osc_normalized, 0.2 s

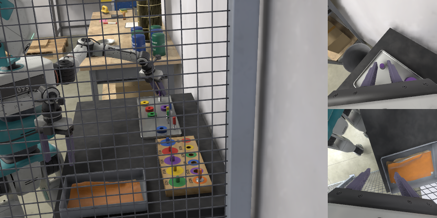R 420 -25 989, 0 0 -100, 88 47 0, 90. L 34 815 902, -7 46 -89, 99 15 0, 36. Base. Camera 1691 -634 1756, -69 61 -40, 68 73 -5

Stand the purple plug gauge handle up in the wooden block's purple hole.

[0.000, 0.000, 0.000, 0.000, 0.000, 0.000, -0.40, 0.000, 0.000, 0.000, 0.000, 0.000, 0.000, 0.96, 0.000, 0.000, 0.000]
